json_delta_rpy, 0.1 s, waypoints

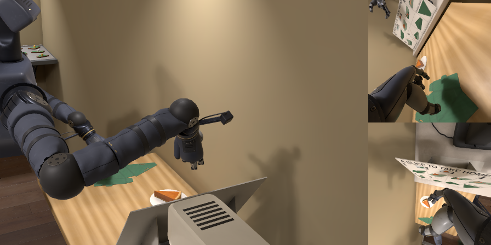R 506 -365 395, 47 83 -29, 0 -33 -94, 70, tips 15 5 125, 23 90 125, 6 90 125, -10 40 67, -21 39 59. L 381 161 61, 40 -2 -92, -26 96 -13, 49, tips 15 -3 124, 15 -91 126, 6 -43 74, -9 -40 66, -21 -39 60. Camera 0 -1330 926, 40 83 -39, 91 -41 6

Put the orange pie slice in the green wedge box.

{"right": {"position": {"x": 14.3, "y": 46.8, "z": -8.9}, "rotation": {"roll": 15.5, "pitch": 5.6, "yaw": -5.0}, "grip": 0.61, "thumb": {"thumb_x": 0.0, "thumb_y": 8.0, "thumb_z": -0.1}, "index": {"index_x": 0.0, "index_y": -3.2, "index_z": 0.5}, "middle": {"middle_x": 0.0, "middle_y": -2.3, "middle_z": 0.0}, "ring": {"ring_x": 0.0, "ring_y": 0.0, "ring_z": -1.5}, "little": {"little_x": 0.1, "little_y": 0.5, "little_z": -0.5}}, "left": {"position": {"x": -3.7, "y": 14.9, "z": 2.2}, "rotation": {"roll": -2.2, "pitch": -0.9, "yaw": 1.2}, "grip": 0.52, "thumb": {"thumb_x": -0.1, "thumb_y": -0.3, "thumb_z": 0.0}, "index": {"index_x": -0.2, "index_y": -0.1, "index_z": 0.3}, "middle": {"middle_x": 0.0, "middle_y": 0.0, "middle_z": 0.1}, "ring": {"ring_x": 0.0, "ring_y": -0.1, "ring_z": -0.3}, "little": {"little_x": 0.2, "little_y": -0.2, "little_z": -0.8}}}
